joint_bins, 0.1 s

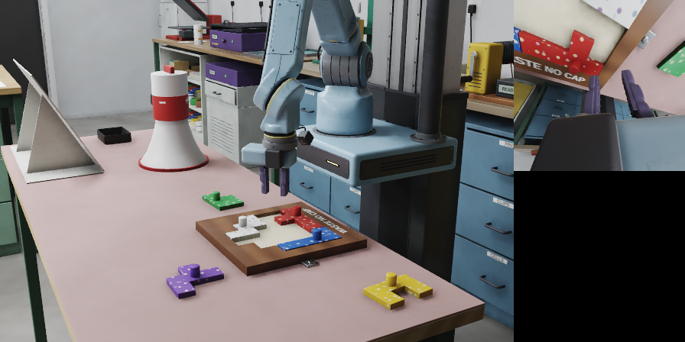R joints -39 41 -1 118 -6 28 -8, 403 272 66, -4 -4 -100, 62 -78 0, 30. Torso joints 496. Base. Camera 963 1261 446, -43 -85 -29, -89 46 -1

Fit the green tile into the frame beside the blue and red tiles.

140 128 129 130 127 126 121 105 128 128 128 128
